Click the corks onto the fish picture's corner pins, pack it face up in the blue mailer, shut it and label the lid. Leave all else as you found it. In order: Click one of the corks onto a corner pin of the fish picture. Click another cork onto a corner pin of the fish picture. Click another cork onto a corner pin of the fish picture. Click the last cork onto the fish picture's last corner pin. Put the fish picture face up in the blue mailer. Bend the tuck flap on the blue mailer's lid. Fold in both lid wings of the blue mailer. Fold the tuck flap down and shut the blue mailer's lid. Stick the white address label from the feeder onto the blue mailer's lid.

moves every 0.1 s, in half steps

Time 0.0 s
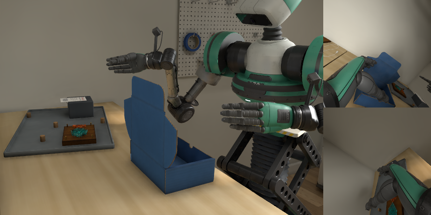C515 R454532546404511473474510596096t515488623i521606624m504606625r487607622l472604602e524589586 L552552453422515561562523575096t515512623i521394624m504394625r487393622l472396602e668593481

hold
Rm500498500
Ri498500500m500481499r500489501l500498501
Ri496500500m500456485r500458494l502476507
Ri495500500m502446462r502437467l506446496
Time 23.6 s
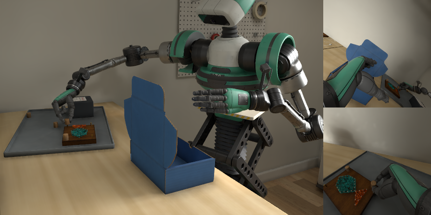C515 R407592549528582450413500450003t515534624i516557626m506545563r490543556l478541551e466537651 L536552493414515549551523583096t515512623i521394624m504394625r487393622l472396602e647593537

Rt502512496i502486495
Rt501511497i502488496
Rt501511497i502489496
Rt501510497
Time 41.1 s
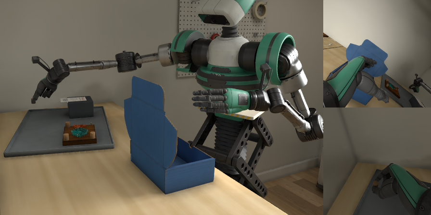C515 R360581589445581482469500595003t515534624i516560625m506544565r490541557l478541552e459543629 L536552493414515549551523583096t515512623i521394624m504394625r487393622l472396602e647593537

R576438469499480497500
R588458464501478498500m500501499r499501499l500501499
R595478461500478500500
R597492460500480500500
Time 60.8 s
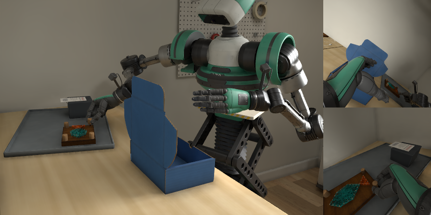C515 R431592552456575450425499566004t515533624i516560625m507545563r490542556l478541551e465550642 L536552493414515549551523583096t515512623i521394624m504394625r487393622l472396602e647593537

R500502500
R500504500
R500506500
hold
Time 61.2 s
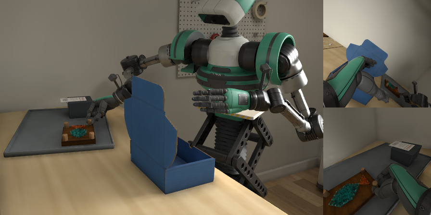C515 R431593552456575450425499566004t515533624i516560625m507545563r490542556l478541551e465550642 L536552493414515549551523583096t515512623i521394624m504394625r487393622l472396602e647593537

hold
hold
R500502500t500508498i501493498
R500504500t500499500i500499500
Ri500501500
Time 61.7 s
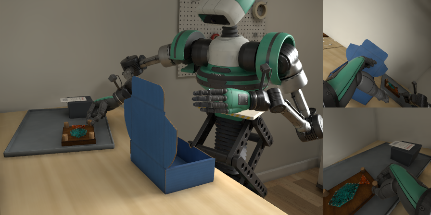C515 R431594552456575450425499566006t515532624i516561625m507545563r490542556l478541551e465550642 L536552493414515549551523583096t515512623i521394624m504394625r487393622l472396602e647593537

R500498500t500499500i500501500
R502484501t500499500i500502500e496488500
R503470499t500498500i500503500
R507470495t501497500i500503500
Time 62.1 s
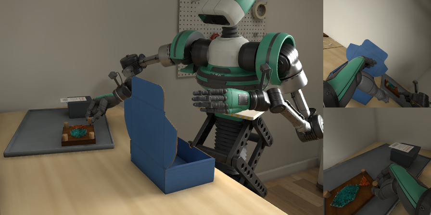C515 R431591552456575450425499566008t515531624i516563625m507545563r490542556l478541551e464548642 L536552493414515549551523583096t515512623i521394624m504394625r487393622l472396602e647593537

R513478489t501497500m500500502r500499502l500499501
R518488485t500497500i500502500m500499506r501497503l501497503
R518496485r500499506l501498505
R513508489i500502500m500500505r500500504
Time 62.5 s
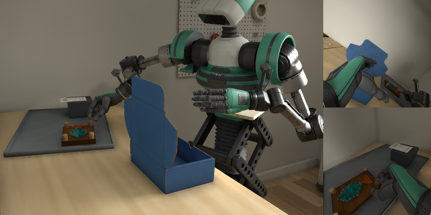C515 R435588549456575450425499566013t515527624i516566625m507544568r490540561l479539555e464550639 L536552493414515549551523583096t515512623i521394624m504394625r487393622l472396602e647593537

R507518495m499501504r500500503l500500502
R503524499r500500502l500500502
R502528501m500500502r500500502
R501536498i498501501m500500502r500500502
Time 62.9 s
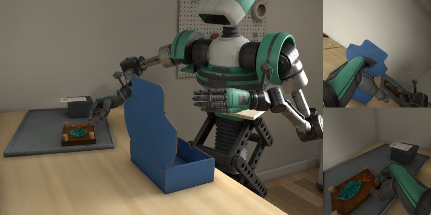C515 R435590549454573450425498566013t515527624i517565624m506544572r490540564l478539557e464552639 L537552493414515549551523583096t515512623i521394624m504394625r487393622l472396602e647593537

R501544498r500500502l501500502
R501544498i497503501m500499502r500500502
R500542496502498492500i497504501l500500501
R500542496i496505502
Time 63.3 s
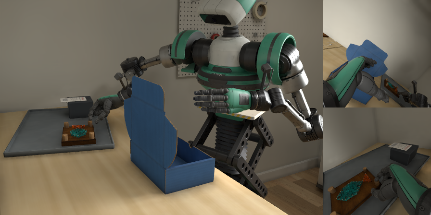C515 R435591549452572450425497567013t515527624i518565624m506543574r490540566l479539559e464552639 L537552493414514549551523583096t515512623i521394624m504394625r487393622l472396602e647593537

hold
R500538496t500497500i494508502
R499520497i494510501
R496496498t500497500i494511501
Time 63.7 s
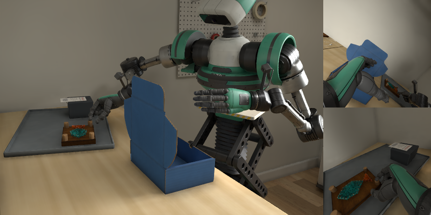C515 R436590549453572450425497566016t515525624i517567625m506543574r490540566l478539559e464552638 L537552493414514549551523583096t515512623i521394624m504394625r487393622l472396602e647593537

R492468498508492490500t500493500i493516500
R489442494511484492500t500488500i493523499
R490430485516474493500t500484500i499516499e491462504
R489440478519470494500t500482500i502511499e491468495
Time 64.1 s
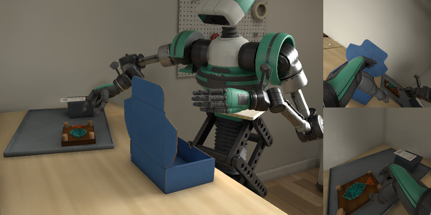C515 R434581547462579451418496557039t515513624i512589625m506543574r490540566l478539559e463547640 L536552493414515549551523583096t515512623i521394624m504394625r487393622l472396602e647593537

R487460474522470494500t500482500i503510500e492480493
R485480473522470494500t500482499i502512499
R484490475522468494500t500487499i501510499
R485494473521468495500
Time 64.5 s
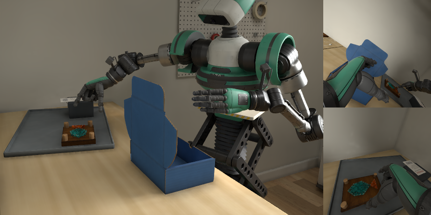C515 R431575541478589459406492534070t515489623i515605624m506543574r490540566l478539559e462544638 L536552493414515549551523583096t515512623i521394624m504394625r487393622l472396602e647593537

R486496472521468495500
R486498472522470494500
R484500471522470494500
R485500469521468495500
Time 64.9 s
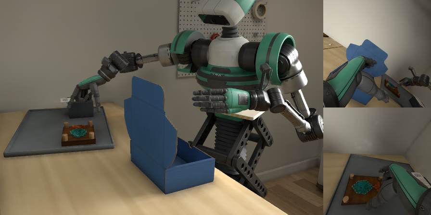C515 R429575536489594469401493513071t515488623i515605624m506543574r490540566l478539559e460544633 L536552493414515549551523583096t515512623i521394624m504394625r487393622l472396602e647593537

R486504472523468496500
R487506474521470495500
R488516475522470494500
R488524475521470495500
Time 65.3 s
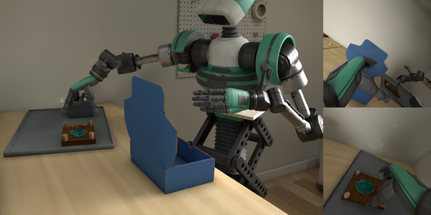C515 R427577531498598483401496490071t515488623i515605624m506543574r490540566l478539559e459545627 L536552493414515549551523583096t515512623i521394624m504394625r487393622l472396602e647593537

R492526482518474496500
R493520487513480498500
R497510494507490499500
hold
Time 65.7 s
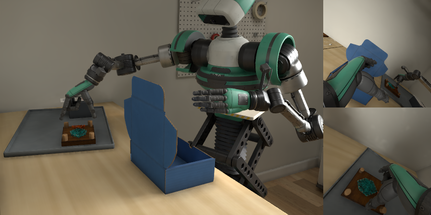C515 R425581528502600493403500475071t515488623i515605624m506543574r490540566l478539559e459546623 L536552493414515549551523583096t515512623i521394624m504394625r487393622l472396602e647593537

hold
hold
Rt500499500i500502500m500500501
Rt500493497i502508496m499503511r499501505l501500502
Rt500485492i504517490m498527534r498510529l501500515
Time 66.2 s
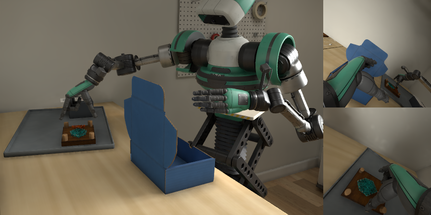C515 R425581528502600493403500475079t515483621i516609622m506545582r490540570l479538561e459546623 L536552493414515549551523583096t515512623i521394624m504394625r487393622l472396602e647593537

Rt500481487i505520486m498565537r496544547l497521541
Rt502483487i504516487m499578519r496580533l492563538
Rt501490491i502509491m500554500r498577507l489583506
Rt499496496i501504496m500526493r502545491l493562482
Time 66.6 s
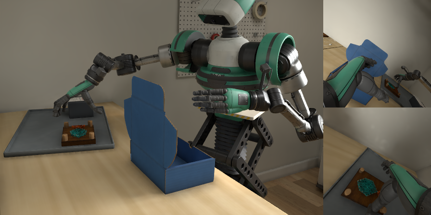C515 R425581528502600493403500475096t516464607i521629608m504623611r486621610l469611597e459546623 L536552493414515549551523583096t515512623i521394624m504394625r487393622l472396602e647593537

Rm500510496r502517492l499526481
Rt500500499l501507492
R499508502t500505505i500495505m500496504r500496504l503496504
R498522504t500510508i500490508r500495504l502496505e501498507
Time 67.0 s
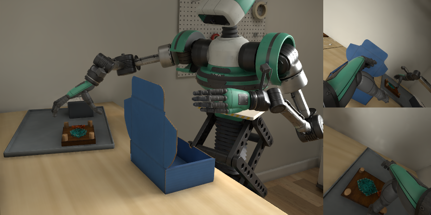C515 R425583528502600493403500475096t515467609i521627610m504627611r488627608l471621588e459546623 L536552493414515549551523583096t515512623i521394624m504394625r487393622l472396602e647593537

R500540504t500508506i500495504m500494504r500495504l501496504
R500552504500498500500t500502502i500495504m500494504r500495504l501497503
R499558502t500499500m500496503
R500554500t500499500
